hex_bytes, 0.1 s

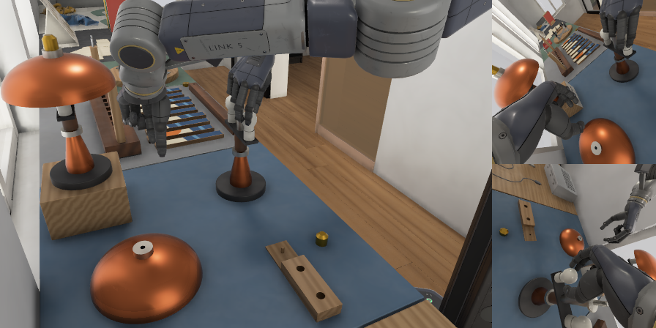R 11 340 795, -15 99 8, -41 1 -91, 39, tips 15 20 124, 23 73 125, 6 74 125, -10 40 66, -21 39 60. L -152 315 610, 0 100 1, 33 0 -94, 38, tips 16 -20 124, 23 -74 126, 7 -74 125, -10 -41 66, -21 -39 60. Base. Camera 1348, 0 51 86, 100 0 0

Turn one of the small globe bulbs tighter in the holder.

800800800800800800ACD8018188018007D68008007E38008008008008008008008008008008008008009AD800800800800800800800800800800800800800800800800800800
